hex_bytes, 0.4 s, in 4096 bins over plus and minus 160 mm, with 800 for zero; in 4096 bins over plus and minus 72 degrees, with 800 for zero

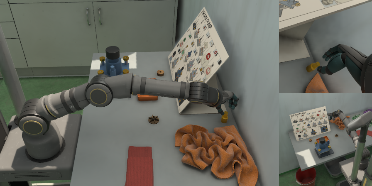R 316 743 808, 31 95 8, 80 -31 52, 30, tips 13 18 104, 18 61 105, 4 61 105. Base. Camera 809, -1 63 77, 100 1 0

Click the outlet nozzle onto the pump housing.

8277C08E1800800800BFC80083B7FE8017BF8008007CA806800800800
